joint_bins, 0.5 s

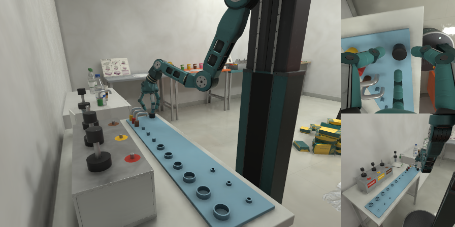R joints 62 17 93 16 -73 156, 319 -391 63, 0 0 -100, -79 61 0, 55, tips 0 -36 152, 31 18 152, -31 18 152. Torso joints 698. Base. Camera 661 612 376, -40 -86 -31, -90 43 -4

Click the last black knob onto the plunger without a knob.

128 124 112 129 148 124 58 128 137 128 120 123 127 136 123 127 128 128 128 128
